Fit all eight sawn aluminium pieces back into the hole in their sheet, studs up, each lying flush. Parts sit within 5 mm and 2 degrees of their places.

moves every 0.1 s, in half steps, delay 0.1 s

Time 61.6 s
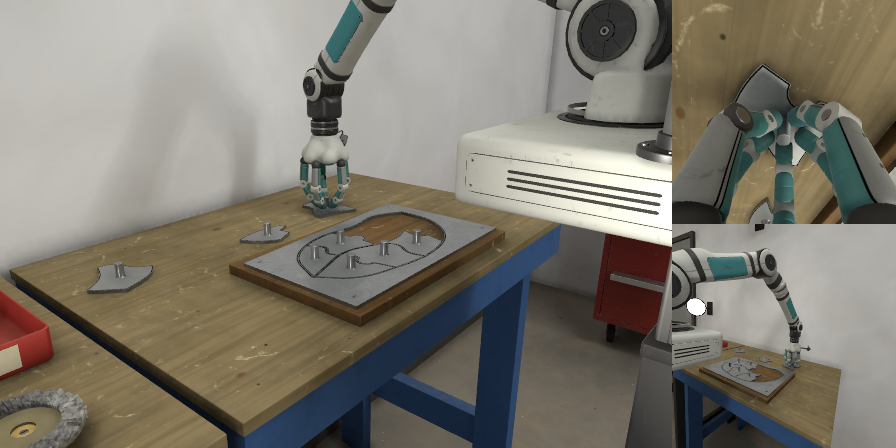C519 R492588550500600500521500402017t500485647i517494647m510514647r490513647l485495647e540460488

Rt500499500i495502500m497496500r504495500l506502500
Rt500498500i494502500m497495500r501499499l506502499
Rt500502499i498500499m499498499r502497498l503501498
Rt500506498i494502496m496495496r505493495l507503495
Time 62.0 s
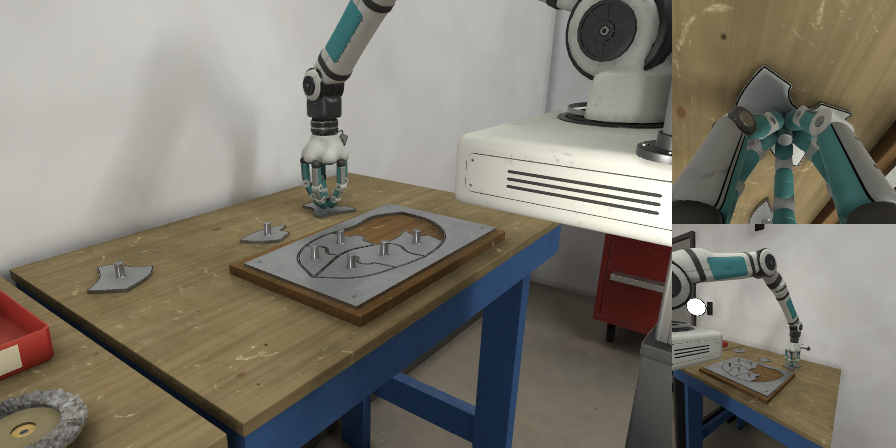C519 R492588550500600500521500402012t500486647i513495648m508511648r492511648l488496648e540460488

Rt500509496i489504493m493491493r508489493l512504492
R502496500i490503494m494492494r507491494l511504493
R502482500l510503494
R502462498500504500500t500506497i491503495
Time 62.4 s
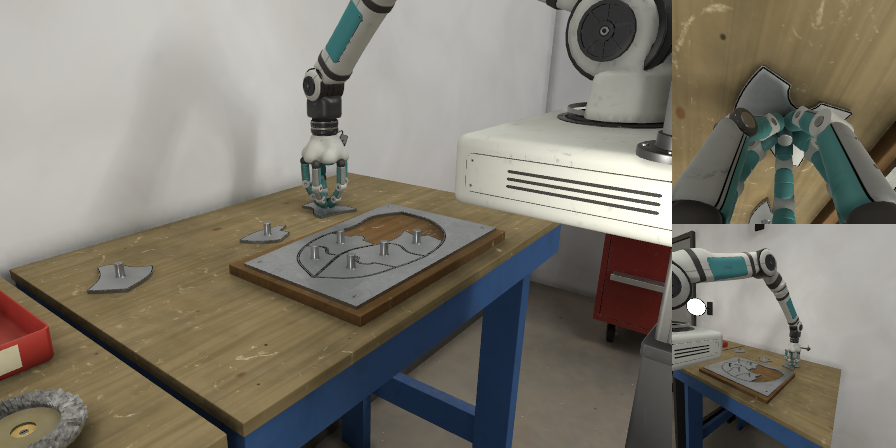C519 R492588550500600500521500402009t500488646i513496647m508511647r493510647l489496647e540459488

R505444491500514500500
R509432481500526500500
R515440468500546500500t500508496i489504494m493491494r507489493l512504493
R519458454500566500500t500509495i488504493m493490493r508488492l513504492
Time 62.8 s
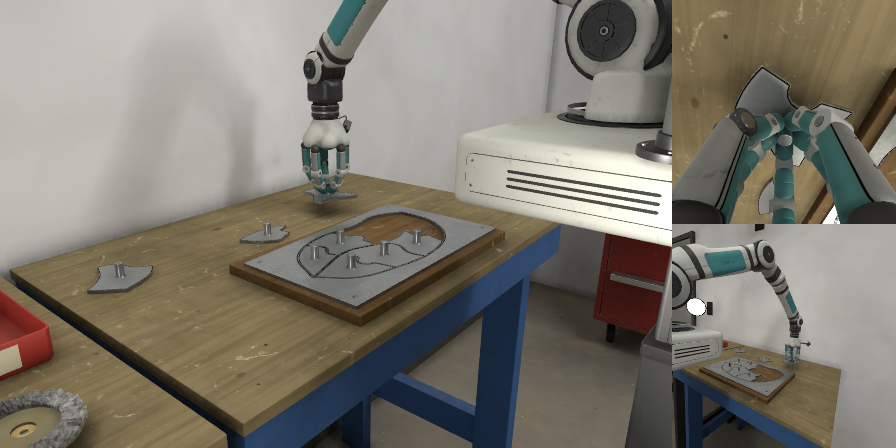C519 R494576548500600500506500400009t500488647i513496647m508511647r493510647l489496647e543449483

R522480447500578500500m492490493r509488492l514504492
R522492445500584500500
R525498443500588500500
R525498441500588500500l513504492
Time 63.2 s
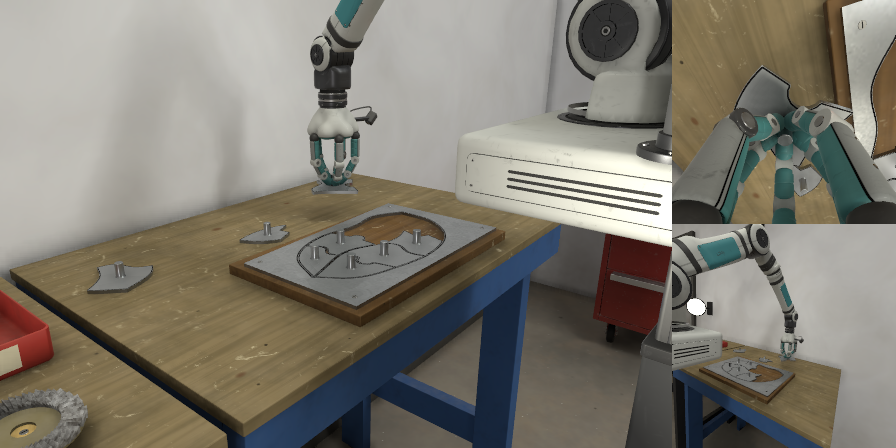C519 R498572536500600500449500414009t500488646i513496647m508511647r493510647l489496647e546440476

R525498441498588500500
R525498443498588500500
R525498443500588500500
R525498443500588500500
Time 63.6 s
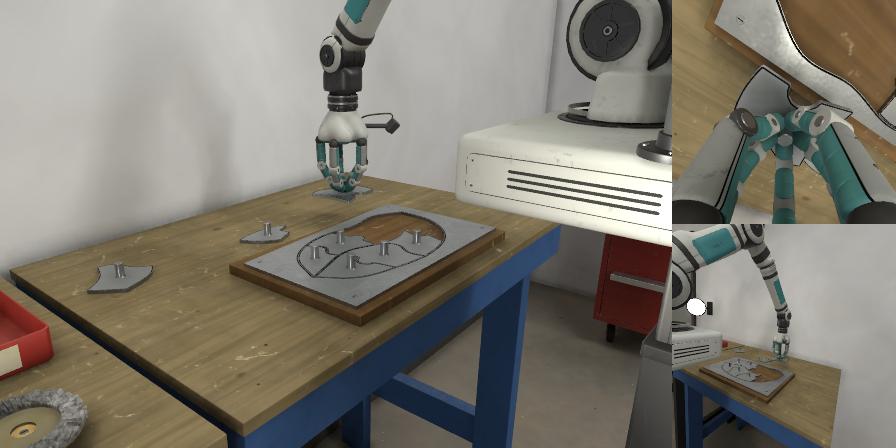C519 R504573522500600501404500471009t500488646i513496647m508511647r493510647l489496647e549434470

R525498441500588502500
R525498441498588502500
R525496443498588500500
R524498445498588500500
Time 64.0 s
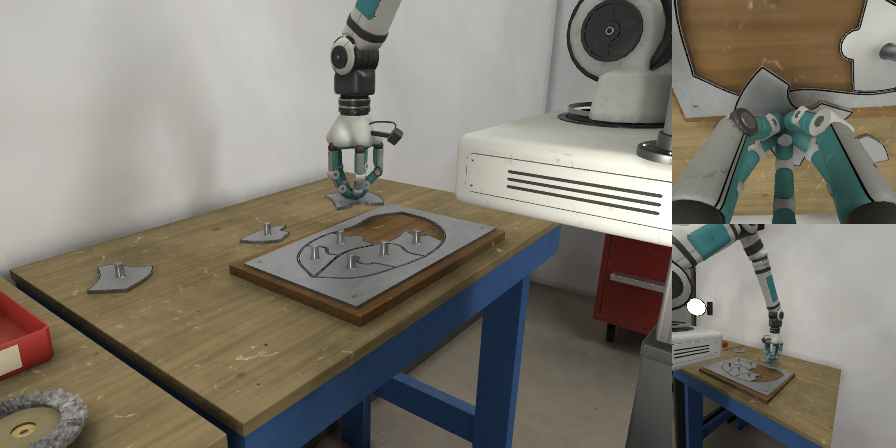C519 R508573511499600500404499529009t500488646i513496647m508511647r493510647l489496647e551429464

R525498443500586500500
R524500447500582500500
R520506459498566500500
R515516468498548500500
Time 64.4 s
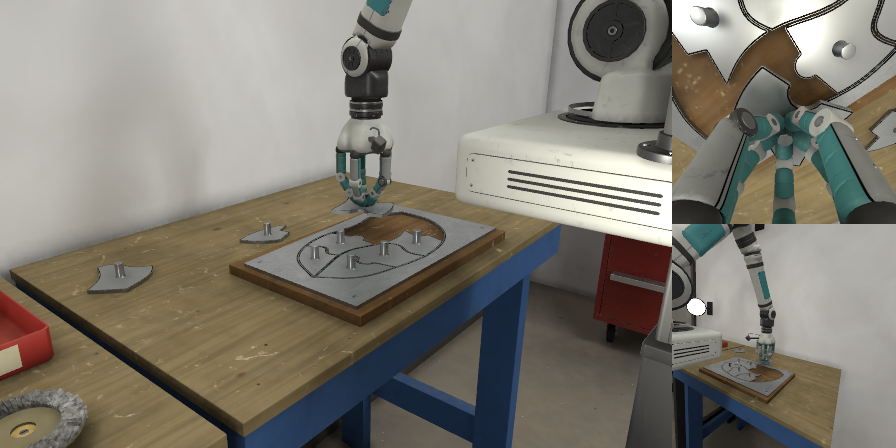C519 R513573499500600500443500582009t500488646i513496647m508511647r493510647l489496647e553425459

R509526483500528500500t500510495i488505493r509487491
R505530493500512500500
R504526499
R502518498
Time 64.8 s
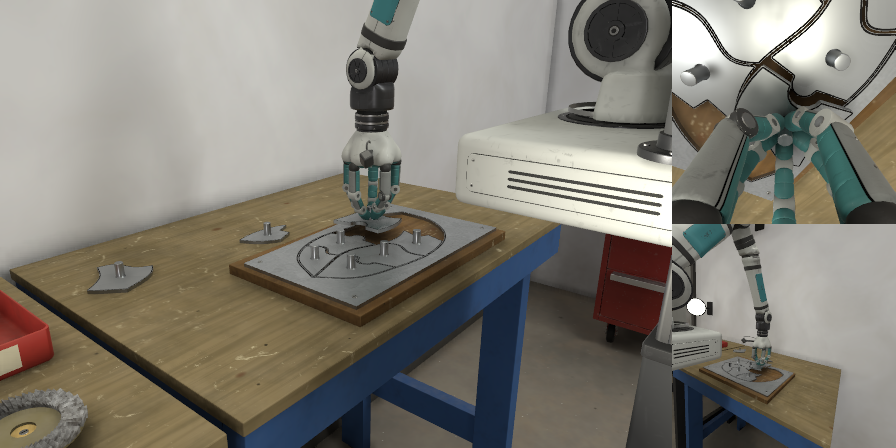C519 R514579496500600500454500589009t500488647i513496647m508511647r493510647l489497647e550428462

hold
hold
hold
R504502501500504500500
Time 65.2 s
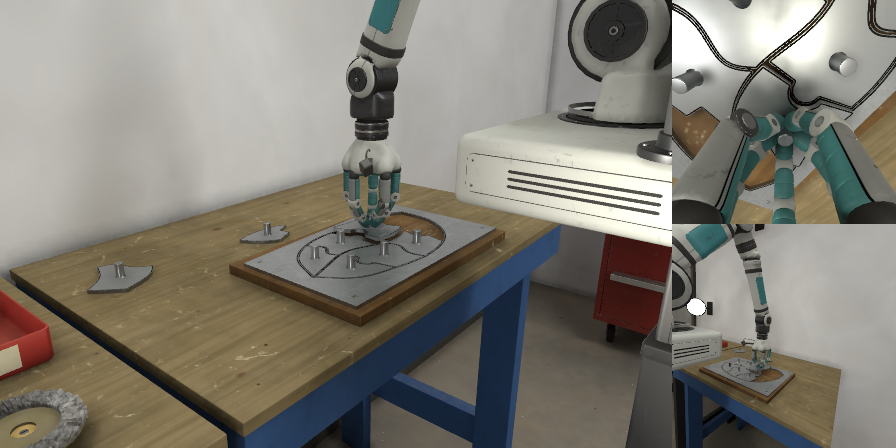C519 R514581496500600500454500589009t500488647i513496647m508511647r493510647l489497647e550429462

R504506503500506500500
R502506502
R502506500
R500506498t501510494i489505493m492491494l513503493
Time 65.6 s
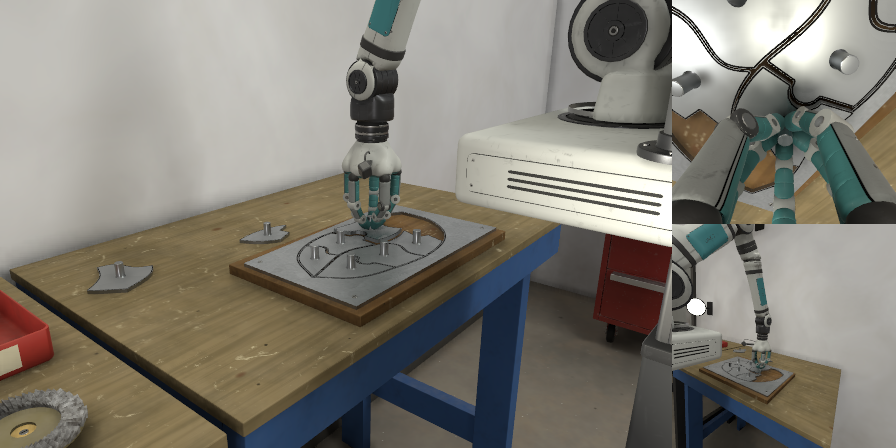C519 R514582496500600500456500590009t500488647i513496647m508511647r493510647l489497647e549430463

R501504496
R500502498
R502502498
R502500500
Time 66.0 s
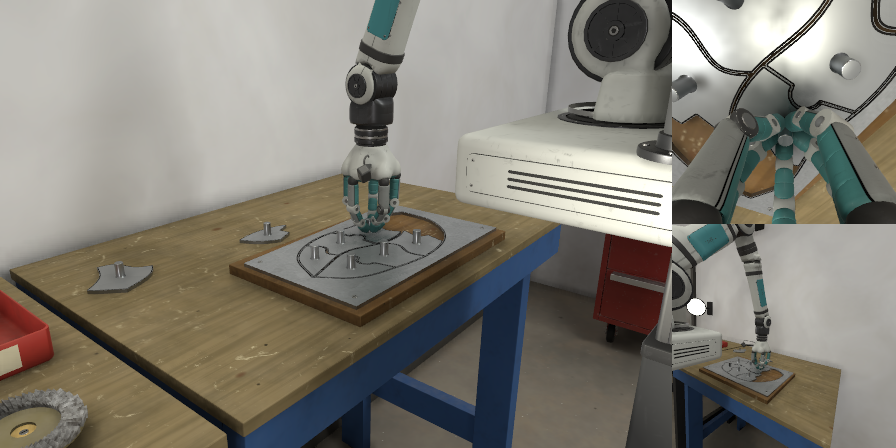C519 R514584496500600500456500590009t500488646i513496647m508511647r493510647l489497647e548430464

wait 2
Rt500505498i494502497m496495497r505493496l506502497
R502496500t500499500i499500500m500499500r500499500l501500500
Ri501500500m500501500r500501500l499500500
Rr500501499
Rt500500499i501500499m500501499r500501499l499500499
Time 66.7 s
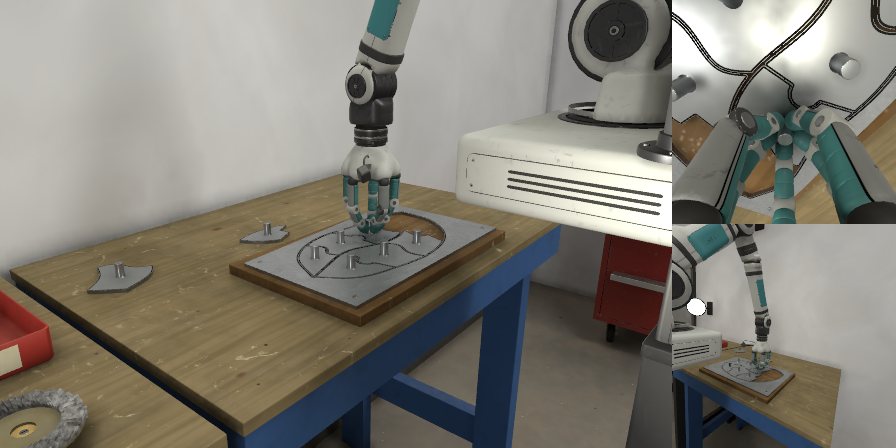C519 R514583496500600500456500590012t500486647i515496647m509512648r492511648l488496648e548430464

R502494498t500499499m501501499r499501499
R502480498t500495499i504499499m503504499r497504499l495498499
R500464500t500492501i507497500m505506500r495506500l491497500
R490452502t500489501i510496500m506508500r494508500l489496500
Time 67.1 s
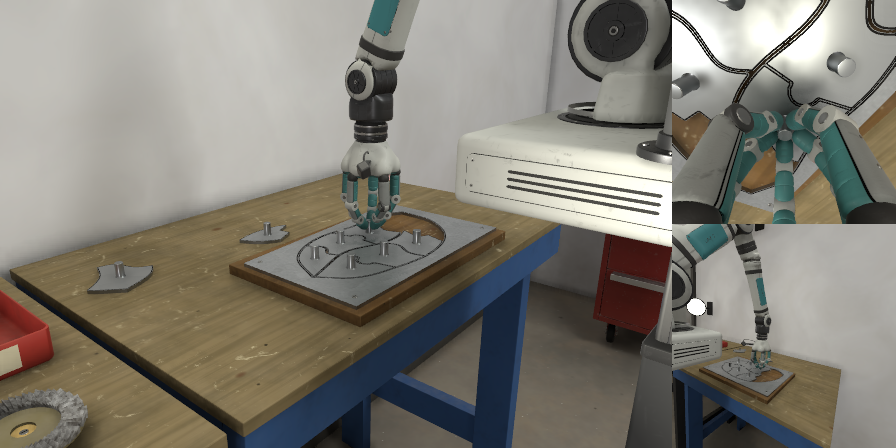C519 R514580496500600500456500590021t500482646i518495646m511516646r490515646l484495647e550428461

R473446506t500489500i511496500m506509500r493509500l489496500
R445460514t500489500i511496500m506509500r493509500l489496500
R422478519
R406492522m503503500
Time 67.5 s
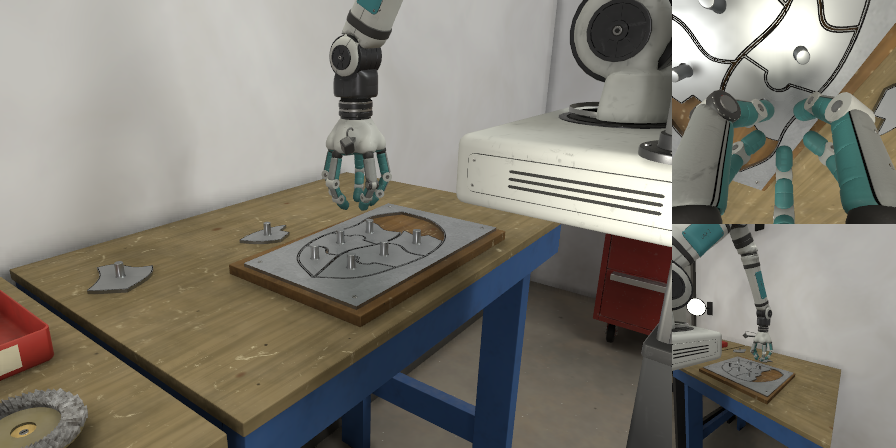C519 R502571499500600500456500590045t500469647i530490646m518525646r482524647l471490647e549427459

R395496525500502502500i501500500
R391498524
R393498522
R406498522
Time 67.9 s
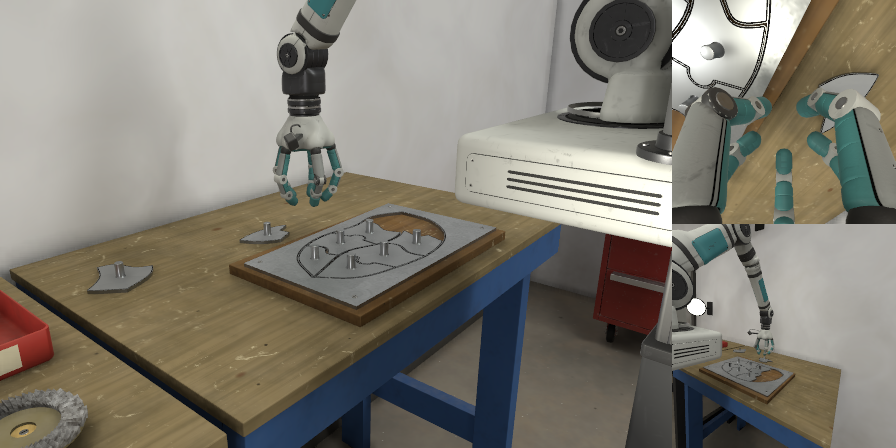C519 R479571504500600500457500590048t500467647i531490646m519526646r481526647l469490647e537436462

R420498518
R443498514
R467498507
R487496504
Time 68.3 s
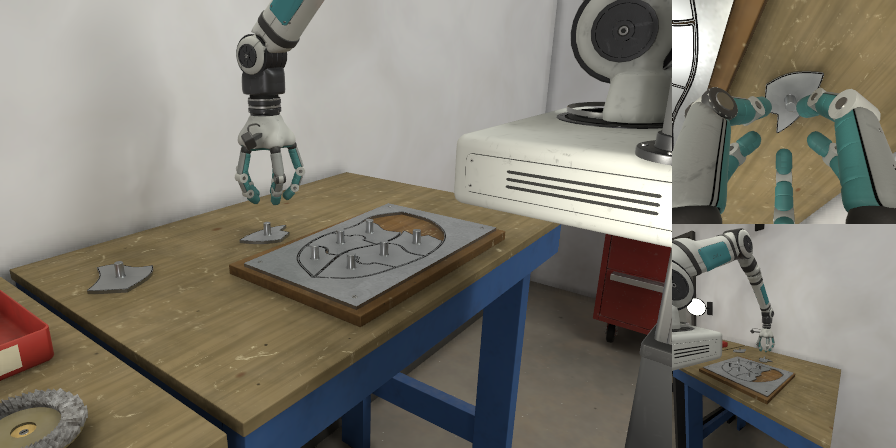C519 R465571507500600500457500590049t500467647i531490646m519526646r481526647l469490647e531443463

hold
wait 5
R504498501
hold
hold
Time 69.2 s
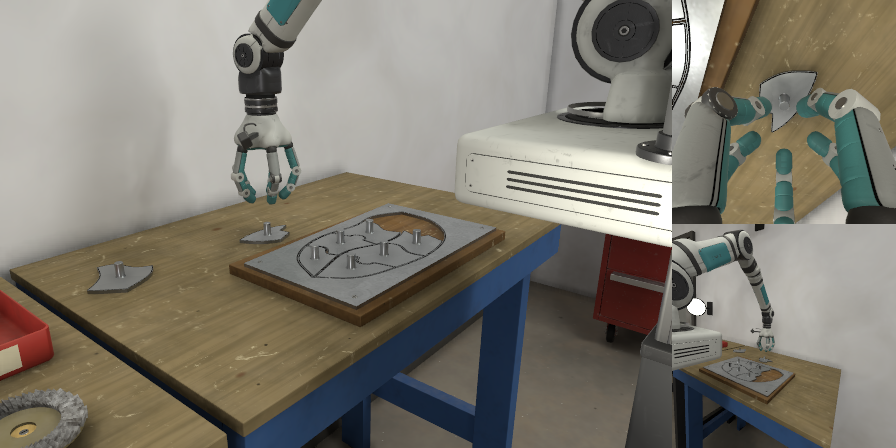C519 R465571507500600500457500590049t500467647i531490646m519526646r481526647l469490647e531443463

hold
R502516500t500504500i497501500m498498500r502497500l504502500
R502536500t500506500i496501500m497497500r503496500l505502500
R502552500i496501500m497497500r503496500l506502500
R502556500500500500500t500506500i496501500m497496500r503496500l506502500
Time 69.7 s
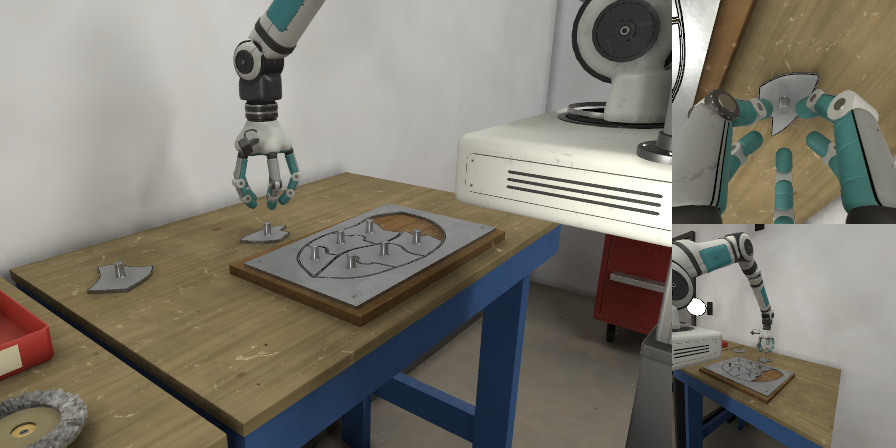C519 R464576507500600500457500590042t500472647i528491646m517524646r483523647l473491647e528447465

R504550501t500505500i496501500m497496500r503496500l506502500
R502538500t500505499i496501500m497496500r503495499l506502499
R502524500t500505500i496502500m497496500r503495500l506502499
R502512500t500505500i496502500m497496500r503496500l506502500
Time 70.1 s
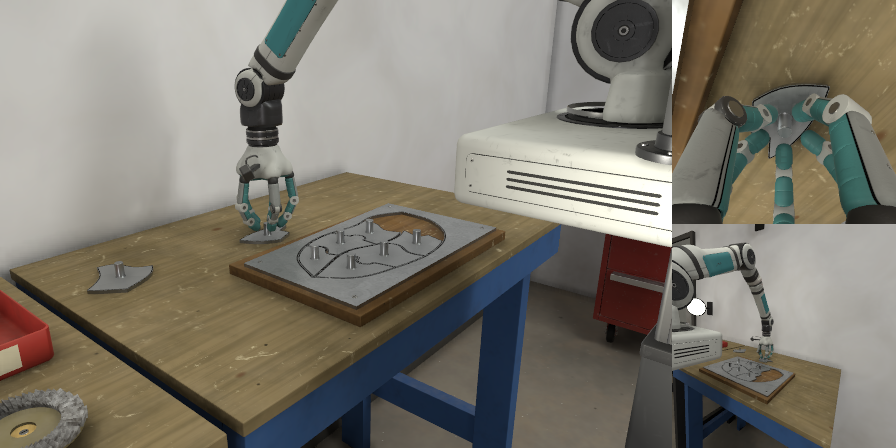C519 R464587507500600500457500590030t500478646i524492646m514520646r486519647l480493647e525453467

R504504499t500504500i496502500m497496500r503496500
Rt500505500i495501500m497496500r503496500l505502500
Rt500505500i495501500m497496500r503496500l506502500
Rt500505500i495501500m497496500r503496500l506502500
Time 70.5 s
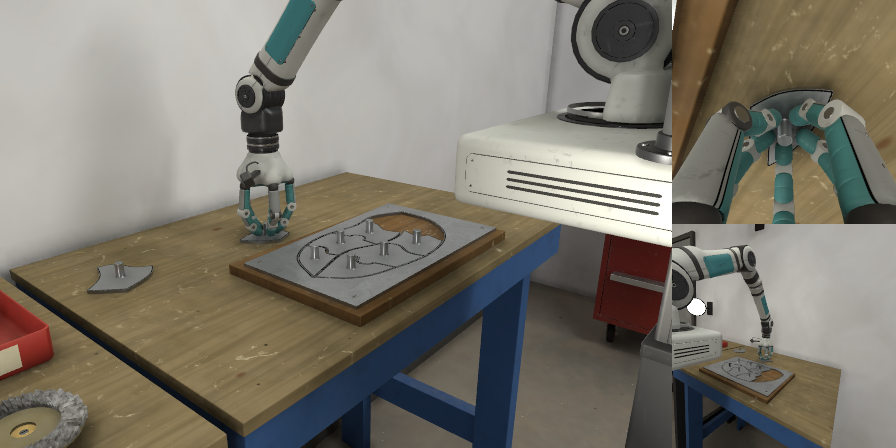C519 R465588507500600500457500590019t500484647i519494647m511515647r490514647l485495647e525453467

Rt500505500i495502500m497496500r504495500l506502500
Rt500505500i495502500m497495500r504495500l506502499
Rt500501500i495502500m500499500l502500499
Rt500503499i497501499m498497498r502496498l505501498
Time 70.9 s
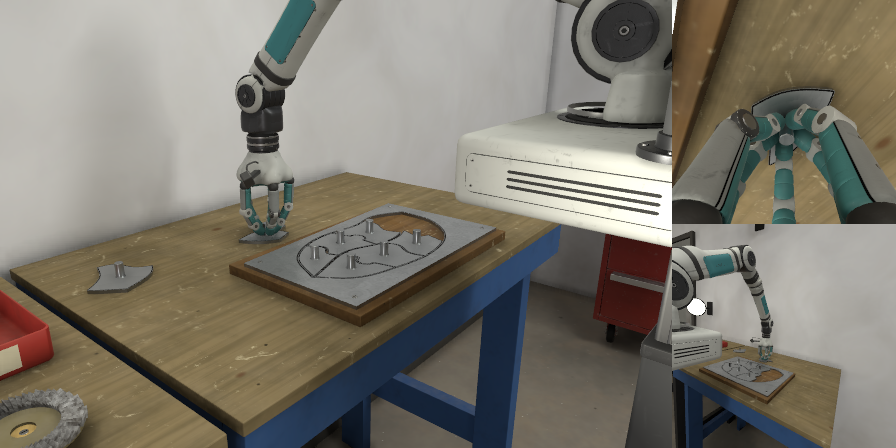C519 R464588507500600500457500590011t500488648i515495647m509513648r492511648l489497648e525453467

Rt500506496i493502495m494493494r505493494l509503494
Rt500510495i489504493m492489493r508489492l514505492
R502496500t500510494i488504492m491488492r509488491l515505491
R502482500r508488492
